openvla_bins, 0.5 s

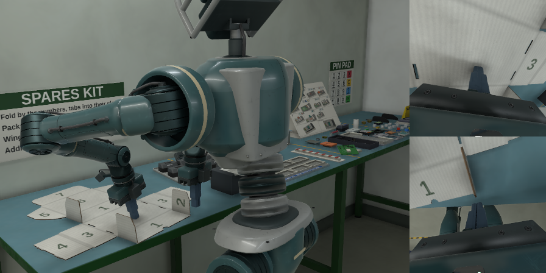R -28 203 1350, 1 97 23, 61 -19 77, 0. L -217 241 1355, 17 89 42, 57 -44 69, 0. Base. Camera 1346, -2 -97 -22

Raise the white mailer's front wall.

119 123 137 128 126 128 12 128 128 128 128 128 128 0 128 128 128
